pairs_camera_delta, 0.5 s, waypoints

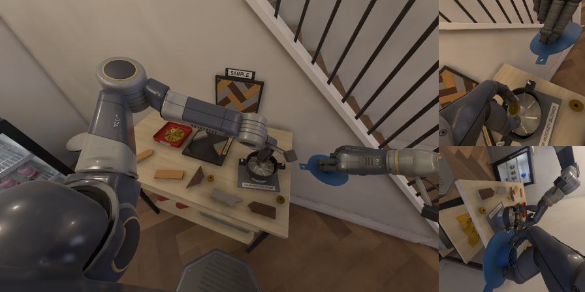R 369 67 481, 8 14 99, -99 -9 9, 45, tips 15 15 124, 23 75 125, 6 75 126, -10 43 56, -22 42 51. L 164 50 552, 0 68 73, -68 54 -50, 31, tips 14 -24 124, 23 -70 125, 6 -70 125, -10 -40 65, -22 -40 58. Base. Head 20 47. Camera 555, 0 -68 -73

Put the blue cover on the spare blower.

R: position x=+1 y=+0 z=-1 rotation rx=+0.0 ry=-0.1 rz=+0.2 grip=-15 thumb thumb_x=+1 thumb_y=+23 thumb_z=-4 index index_x=-1 index_y=-11 index_z=-2 middle middle_x=+1 middle_y=-11 middle_z=-3 ring ring_x=+0 ring_y=+0 ring_z=+0 little little_x=+1 little_y=-1 little_z=+1 | L: position x=+2 y=-1 z=+0 rotation rx=+0.1 ry=-41.0 rz=-44.7 grip=-5 thumb thumb_x=+1 thumb_y=-4 thumb_z=+0 index index_x=+0 index_y=+3 index_z=+0 middle middle_x=+0 middle_y=+4 middle_z=+0 ring ring_x=+0 ring_y=+0 ring_z=+0 little little_x=+1 little_y=+1 little_z=+1 | base forward=+0 left=+0 turn_left=+0.0 | head pan=-0.1 tilt=+0.0
